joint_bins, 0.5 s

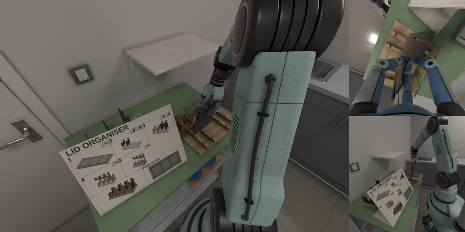R joints 47 16 107 14 62 -54, 313 -282 196, 2 20 -98, 100 -3 1, 0, tips 0 -9 145, 6 5 144, -3 5 145. Torso joints 311. Base. Camera 31 157 685, 53 -46 -72, -65 -76 0

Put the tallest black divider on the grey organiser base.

123 95 104 124 182 147 74 128 128 128 128 128 128 128 128 128 128 128 128 128
